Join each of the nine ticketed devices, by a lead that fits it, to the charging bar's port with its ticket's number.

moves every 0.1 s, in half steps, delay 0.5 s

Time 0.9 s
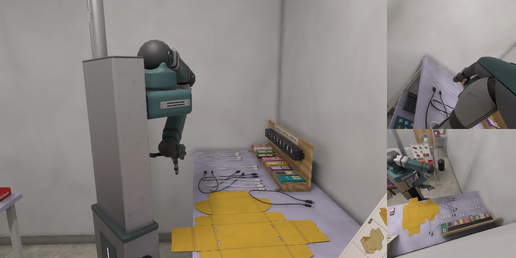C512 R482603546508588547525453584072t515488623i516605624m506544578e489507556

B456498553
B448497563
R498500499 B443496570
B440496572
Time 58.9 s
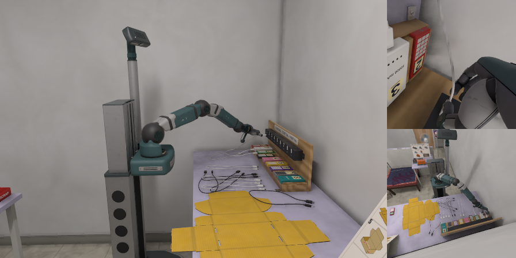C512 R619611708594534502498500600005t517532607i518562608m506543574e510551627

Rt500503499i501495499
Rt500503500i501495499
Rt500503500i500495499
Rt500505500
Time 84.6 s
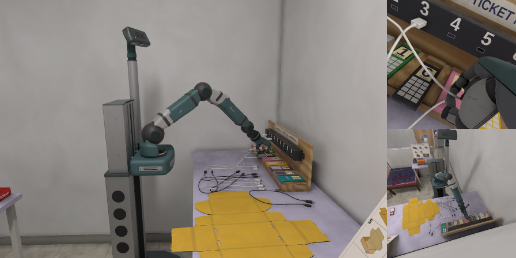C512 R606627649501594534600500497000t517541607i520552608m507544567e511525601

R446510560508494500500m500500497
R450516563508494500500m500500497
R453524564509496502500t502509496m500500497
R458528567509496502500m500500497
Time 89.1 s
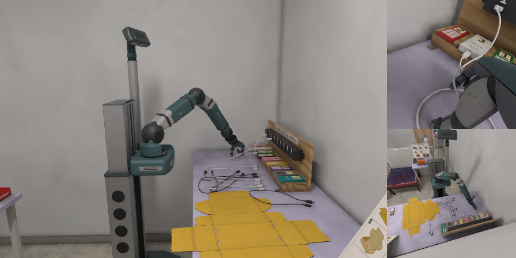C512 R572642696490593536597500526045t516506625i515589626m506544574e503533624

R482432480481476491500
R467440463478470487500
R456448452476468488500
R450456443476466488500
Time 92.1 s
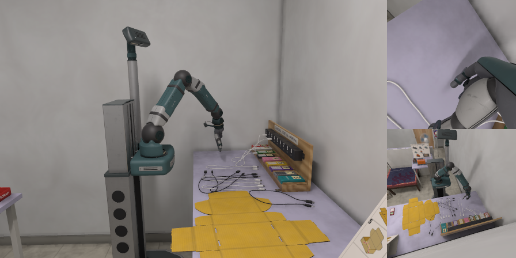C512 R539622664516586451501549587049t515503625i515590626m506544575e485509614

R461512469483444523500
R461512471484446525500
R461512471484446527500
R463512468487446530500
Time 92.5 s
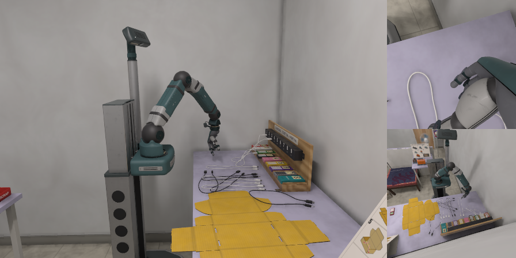C512 R531624658528579446461561569049t515503625i515590626m506544575e485510616

R462512467490448532500
R462510467490450534500
R463510468491450536500
R465512468491450537500
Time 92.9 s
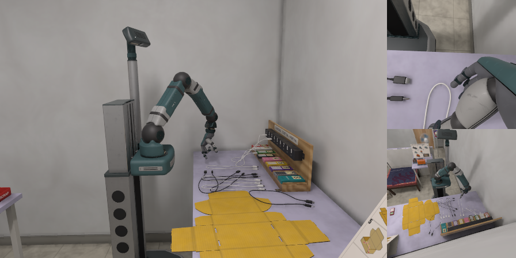C512 R523627651537579450428558538049t515503625i515590626m506544575e484511618

R464512466494452539500
R464512466496456540500
R470510473497464534500
R480506480498476525500
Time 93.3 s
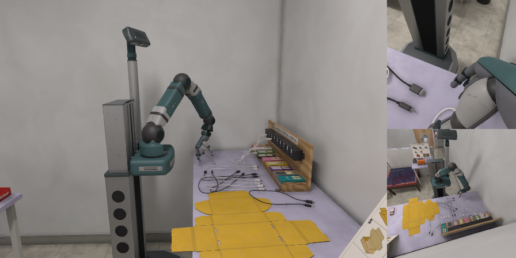C512 R515630645536583458408540501049t515503625i515590626m506544575e484513621

R491502488498488515500
hold
R500500500500500500500
hold
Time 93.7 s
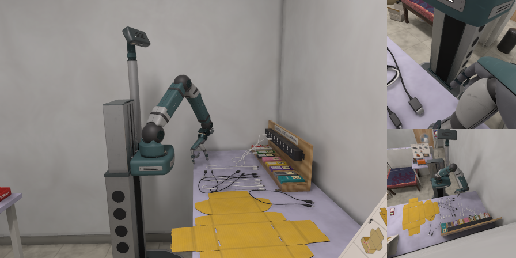C512 R506632638524591466407512465049t515503625i515590626m506544575e484515623

R500500500498502501500
R505506495488510501500
R510512489477520500500
R516516483465528499500
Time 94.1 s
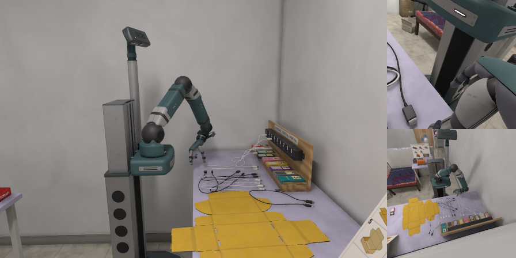C512 R503633635516593467411500455049t515503625i515590626m506544575e485517624

R518518481456532499500
R517520479452532498500
R517522479454528498500
R510528485468520498500
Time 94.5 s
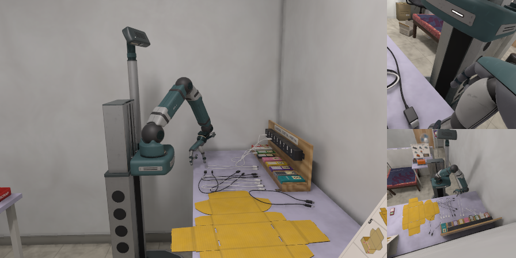C512 R504634634515591461409497459049t515503625i515590626m506544575e486518625

R504534493485510498500
R503528497
R508518500500502500500
R521508503500504500500
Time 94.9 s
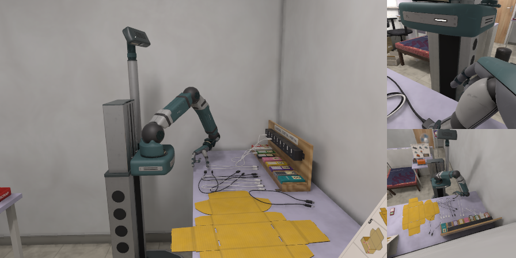C512 R507637629503573432402489484049t515503625i515590626m506544575e496532631

R532502504500508500500
R537502500500508500500t498499499
R533502500500506500500t497499499
R519500501502504499500t497498499
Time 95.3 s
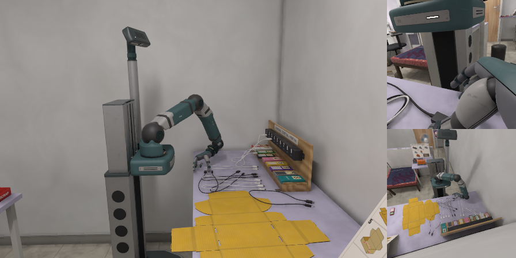C512 R509643627498565424401488492049t515503625i515590626m506544575e501543633

Rt496497499
Rt496497499
hold
R500502500t498500499i500498497
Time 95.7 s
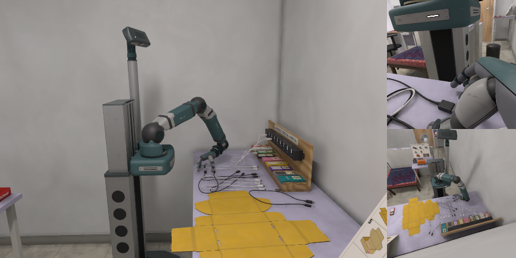C512 R515644627494565424401488498047t517505625i515590626m506544575e505547631

R496504501501500496500t500507494i500489484
R492504502501502489500t500512484i501489482
R490504503502502485500t500511484i501491486
R492506500502502485500t500509489i501491495
R495508495502502491500t501510496i501490500
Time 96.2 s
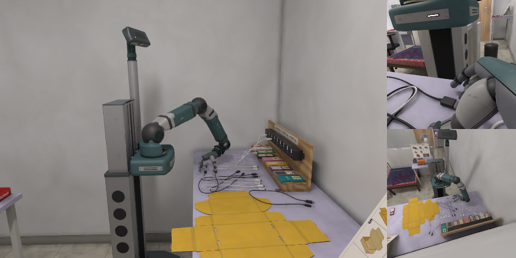C512 R517643628494565425401489499048t516504624i515590626m506544575e506547630

R497510490501502496500t501508499i501495500
R499510490t500503499i500496500
R501510489500502500500
R501512489500502500500t500499500
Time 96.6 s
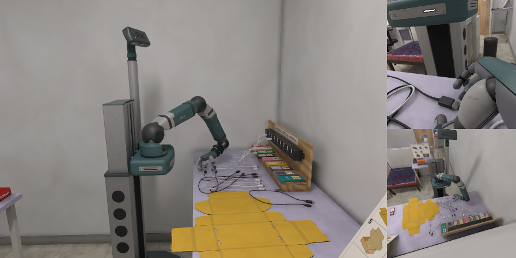C512 R515644628498566425400496500031t516515611i516577608m506544575e505545630

R501512489500502500500t500503500
Rt500500499i500498499m500500499
Rt500504499i501495499m500500498
Rt500507498i501492497m500500497
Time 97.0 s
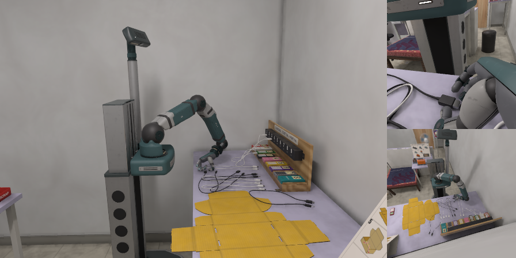C512 R515646627499567426400500501018t517524607i517569608m506544575e504544630

Rt500508498i501492497m500500497
Rt500502501i500498501m500500501
hold
Rt500500501i500499501
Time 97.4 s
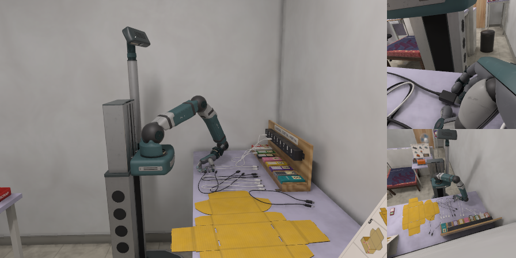C512 R515648625498567426400500503016t517524606i517567607m506544574e506545629

R498500501t500507498i501493497m500500498
Rt501511496i502489495m500500497
Rm500500497
Ri502490496m500500497
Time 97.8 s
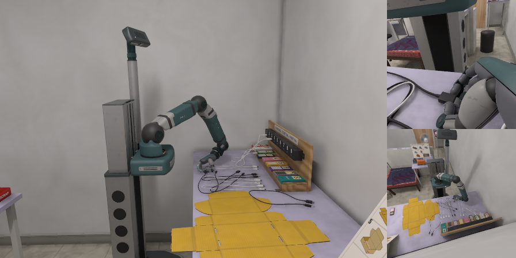C512 R515648625498567426400500503007t517530605i518560606m506544572e506545629

Rt500507497i501492497m500500497
Rt500508496i501491496m500500497
R500498500t501510495i502489494m500500497
R499480498i502488494m500500497
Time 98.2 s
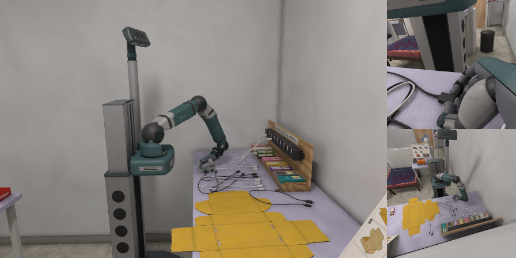C512 R515648625498567426400500503005t518532606i518560607m506543571e506544629

R500454500499500498500t500509495i502489494m500500497
R502418506499504488500t500505497i502493496m500500497
R503390512496512476500t499503498i501494497m500501498
R507378519494522460500
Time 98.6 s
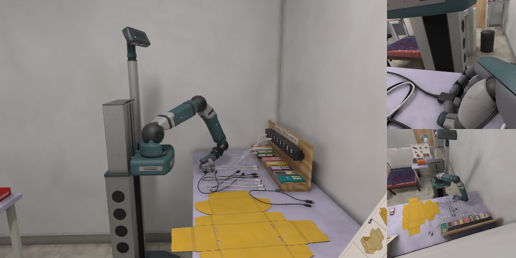C512 R515648625498567426400500503005t518532606i518560608m506543568e506544629

R510382528493534444500t500505497i501492496m500501499
R509412533496544437500t500506496i502491495
R505446536498550436500t500507496i502490495
R505482536501556440500t500509495i502489494
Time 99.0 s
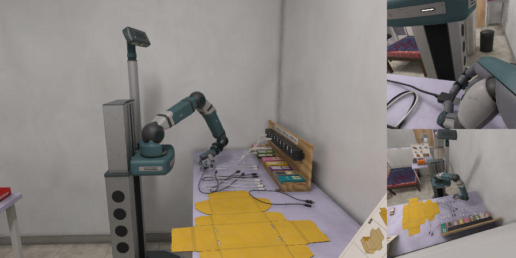C512 R515638626499567426400504504005t518532606i518560608m506543564e503536627

R507506535505560441500t500510495i502488493
R505520534510562446500
R505524534515564448500
R502526532521566453500
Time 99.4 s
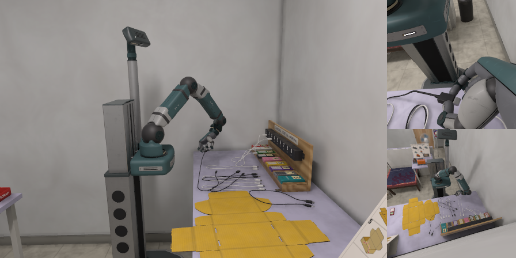C512 R517615631507563422412541526005t518532606i518560608m506545563e491516618

R502526532524568456500
R500526533527570462500
R500526533533570467500
R499528533538570471500
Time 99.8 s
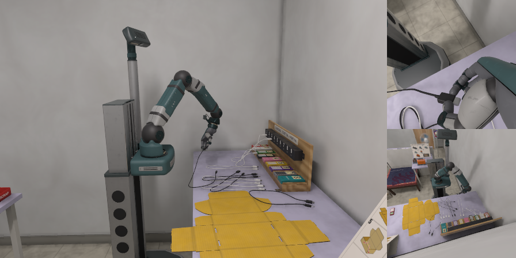C512 R517614639500563422456570557005t518532606i518560608m506545562e484508613

R494528533541568477500
R493528535547568481500
R491528536550566485500
R491530536553564490500
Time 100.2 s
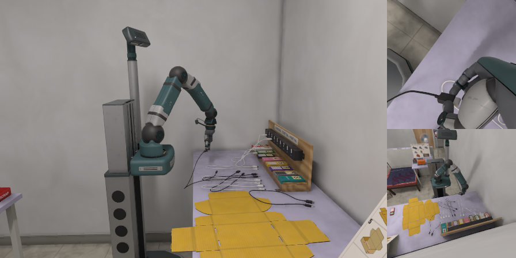C512 R517620648486577438513564576005t518532606i518560608m506545562e479503609

R489532536559560495500
R489534538562556500500
R489532538566552505500
R498536540569548509500
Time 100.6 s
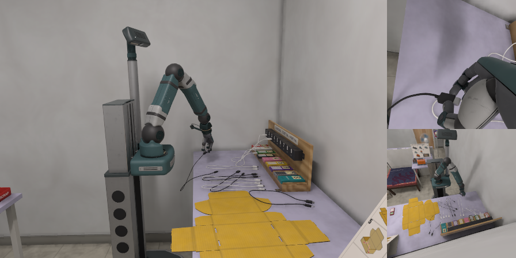C512 R516627656478594474562534571005t518532606i518560608m506545562e475500605

R514540538565544512500
R551544530546534509500
R586542521522524505500
R601534513508518500500t500508495i502489493
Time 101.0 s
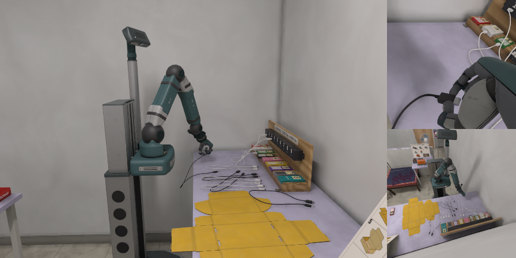C512 R515633666481595525590506544005t518532606i518560608m506545562e477503610

R595524508502514499500t501510495i503488493
R569520504495506497500
R542518501486496495500
R520512499466480490500
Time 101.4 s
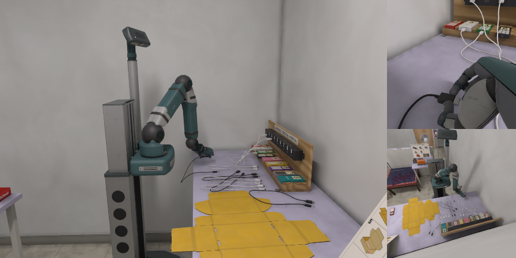C512 R519641676490574567599500515005t518532606i518560608m506545562e487517623

R510502497448462485500
R504500499442450482500
R502500499442444482500
R500500500446440477500
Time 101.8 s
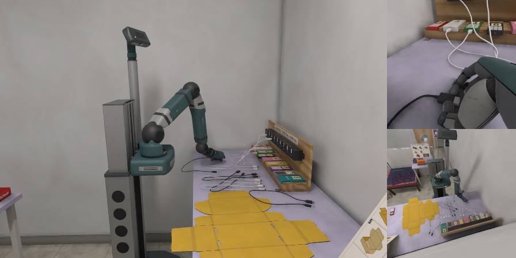C512 R537647679497572569600500505005t518533606i520560608m506545562e496525624

R500500500455438471500
R500500500464436464500t500508496i499489493
R499500502466434459500t500507496i499490494
R499500502468434459500t500508496i500489493
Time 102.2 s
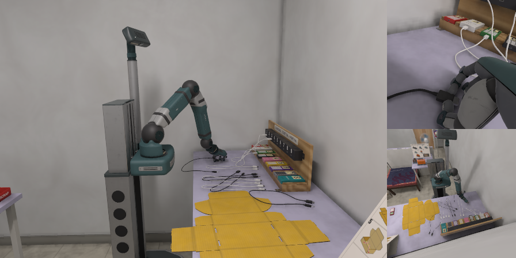C512 R540649678492591540595495530005t519533606i521560608m506545562e495522622

R499500502470436456500t500509495i502488493
R498502501477438450500
R498502501485442442500
R498504501491448436500
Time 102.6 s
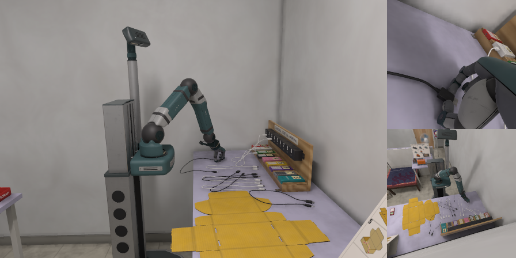C512 R541649676502600505571495570005t518533606i520560608m506545562e493520622

R498504501495454433500
R498504499495466443500
R499504498497478457500
R499504498500488475500
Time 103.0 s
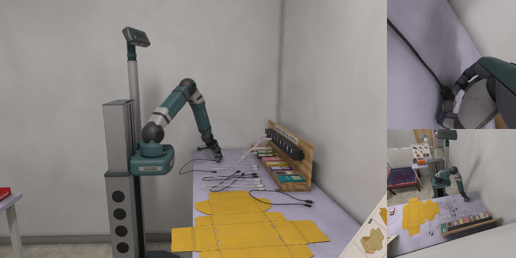C512 R542648676537593492529497596005t519533606i518560608m506545562e491520623

hold
hold
R509492502
R519482503500502500500
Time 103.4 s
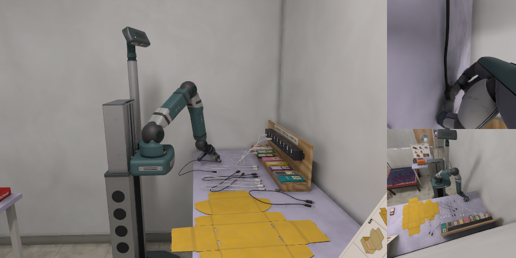C512 R543647677574567505494498600005t518533606i518560608m506545562e492525627

R536484505500506500500t500507497i502489494
R549494506502506499500t500503498i502492495
R541510506502506499500t499502498i501493496
R525518502t499502498
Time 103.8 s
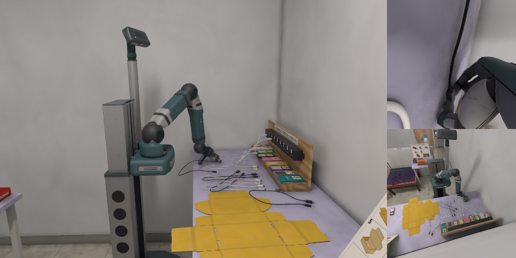C512 R543647677580559509489500599005t518533606i518560608m506545562e493527629

R510514499500502500500
hold
Rt500503498
Rt500504498i502492495
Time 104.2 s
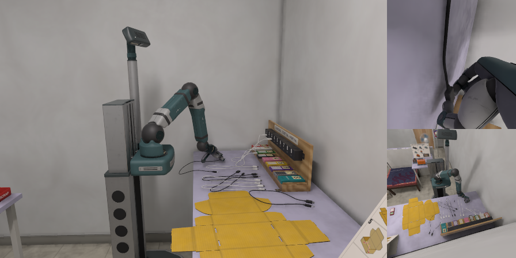C512 R550645678581559507492500600005t518532606i518560608m506545562e495526627

Ri501493496
Rt500501500i500498499
Rt500499500i500501500
R496502499t500498500
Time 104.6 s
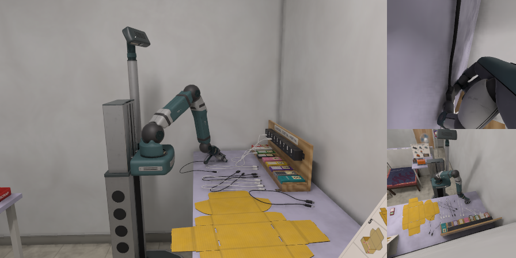C512 R553647678581559505494500600005t518532606i518560608m506545562e497529627

R491502498500498500500i500501500
R487502499
R487500499
hold
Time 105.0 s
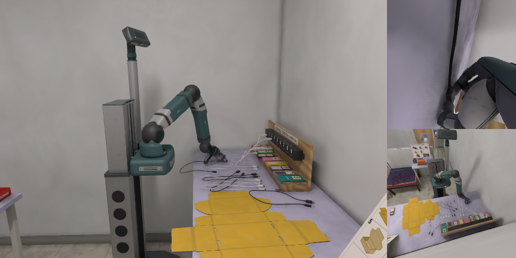C512 R553647678581559505494500600005t518532606i518560608m506545562e497529627

Rt501500500
hold
hold
Rt501505500i501495500m500499512
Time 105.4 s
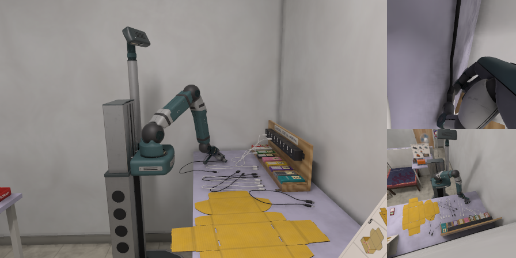C512 R552647678581559506493500600008t517531606i518562608m506545562e496529627

hold
Rt500502500i500499500
Rt501506497i501494496m500500502
Rt501513493i502487492m500500497
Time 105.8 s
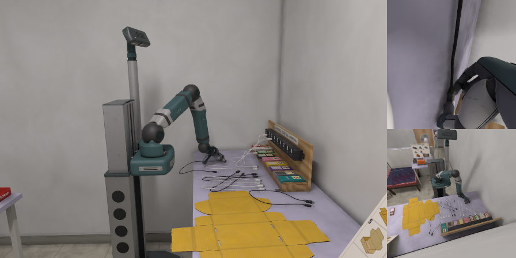C512 R551647678581559506493500600008t517531606i518562608m506545562e496528628

Rt503519489i504482488
Rt502517491i503484490m500500497
Rt502514493i503486493m500500497
Rt502513494i502487493m500500497
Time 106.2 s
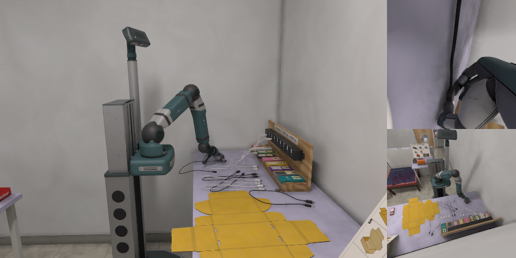C512 R551647678581559506493500600005t517532607i518561608m506543574e496528627

Rt502515493i501485492m500500497
Rt502517491i501484490m500500497
Rt502516492i503485491m500500497
Rt503517491i504484490m500500497
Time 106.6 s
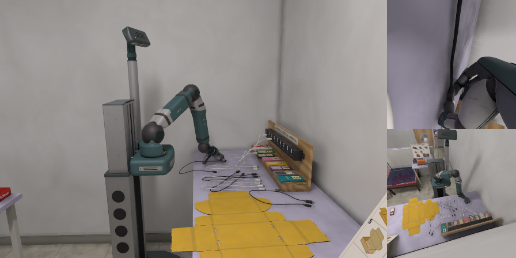C512 R551647678581559506493500600004t517533606i520560608m506543570e496528628

R499490498t503519488i503481487
R499472498m500501498
R504444501t501516491i503484491
R512424505t500512493i502488493m500501498
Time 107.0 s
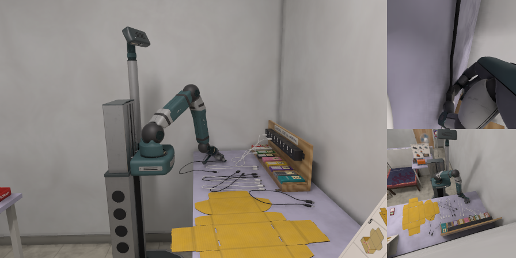C512 R551647678581559506493500600004t517533607i518560608m506543566e496528628

R528414511498502501500t500509495i501491495m500501498
R548418518498504501500m500501499
R566426524498504499500
R579438527498506499500t501510495i502490495m500500501
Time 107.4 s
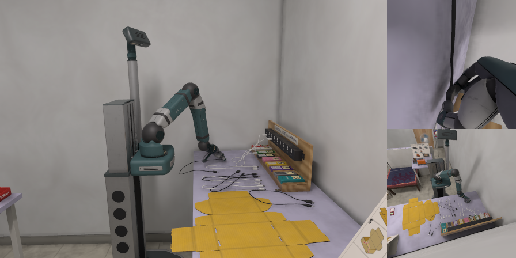C512 R551643678581559506493500600004t519533607i518560608m506544564e495526626

R586446527498506499500
R590448526498506499500t501512493i503488493
R589448524498506499500t501514492i503487492
R591448522498506501500t501516491i502485491
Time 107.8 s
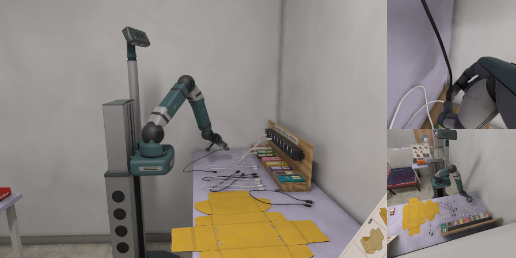C512 R559625681581559504495501600005t518532607i518560608m506545562e490515619

R590448520498506501500t502518490i501483489
R590450518498506499500t502519489i500482488
R588458514498506499500
R589476509499506498500
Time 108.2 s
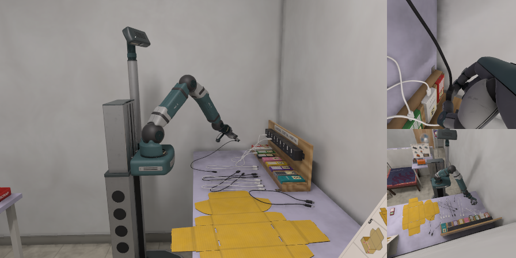C512 R577613687581558499499503600005t518533607i520560608m506545563e492515617

R578494506499506498500
R561504503500504500500
R537506500500504500500
Rt502518489i503483489
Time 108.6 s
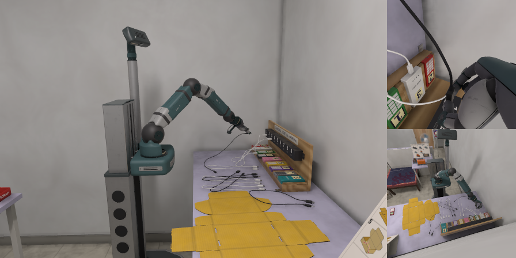C512 R597602691581558494503505600005t518533607i519560608m506545563e497520617

Rt502516491i503485491
Rt501512493i502488493m500500499
R500500500t500509495i501491495
R490504501i502491495
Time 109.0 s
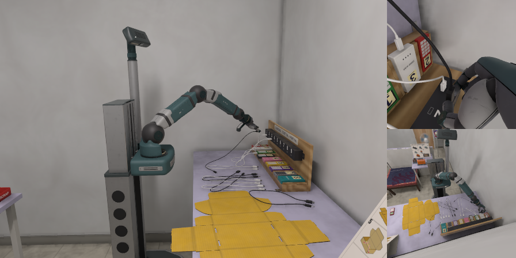C512 R612601691581558490508506600005t518533607i518560608m506545563e505530619

R470512504502498499500
R444522507502494499500
R423530508502492499500
R409538508502492499500
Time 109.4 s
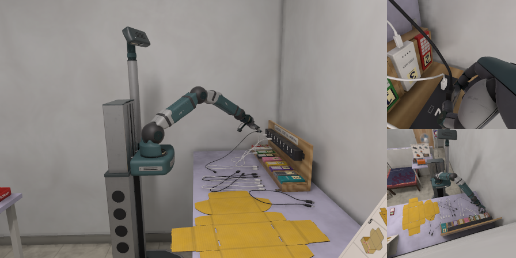C512 R613601691581558490508506600005t518533607i518560608m506545562e506531619

R405540507502490499500t501511494i502489494m500500501
R404542503501490502500t501513493i502487493
R403542501501490502500t501515491i502486491
R402542497502490501500t502517490i503484490
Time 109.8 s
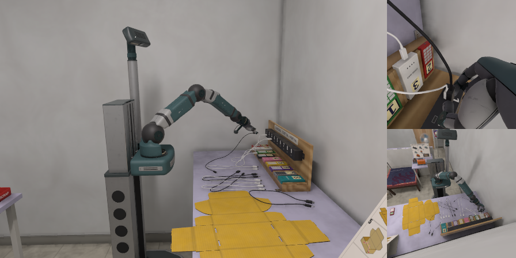C512 R605605693581558493505505600005t518533607i518560608m506545562e503528619

R403542495502490501500t502519489i503482489
R405542492502490501500t502519488i501482488
R406544488502490501500
R405544486501490502500
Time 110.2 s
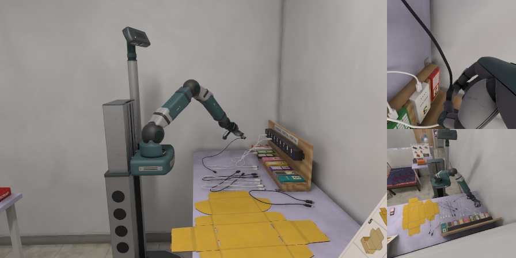C512 R584614694582558500498504600005t518533607i518560608m506545562e496522620

R405544484501490502500
R421548484502492499500
R446558485502494499500t502516491i502485491
R480562493t501513493i501487493
